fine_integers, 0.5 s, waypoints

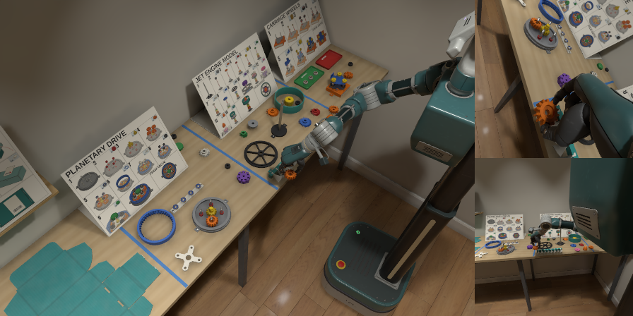R 439 231 102, -1 0 -100, 79 61 -1, 22, tips 15 21 124, 16 72 125, 6 45 63, -10 43 56, -22 42 51. Base. Camera 109 1097 1351, 34 -51 -79, -83 -55 0
43942,23059,10226,-13789,-28171,122,2239,1541,2080,12414,1552,7180,12505,641,4458,6308,-1003,4274,5640,-2184,4198,5101,0,0,0

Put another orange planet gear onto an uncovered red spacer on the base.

43934,26510,10323,-13749,-28205,44,736,1540,2678,12323,1618,6628,12401,638,4457,6356,-1016,4306,5661,-2148,4215,5100,-10,-14,-2
